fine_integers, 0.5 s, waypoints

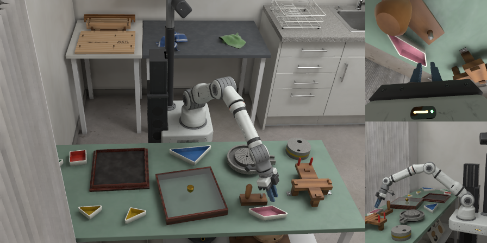R 348 -692 85, 36 -29 -89, 62 78 0, 22. Base. Camera -189 -1860 1419, 8 79 -61, 100 -7 3
34778,-69170,8468,8827,25346,-2189,2190,0,0,0

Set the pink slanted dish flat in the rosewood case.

34738,-69497,6900,8842,25384,-2172,2190,-3,0,0
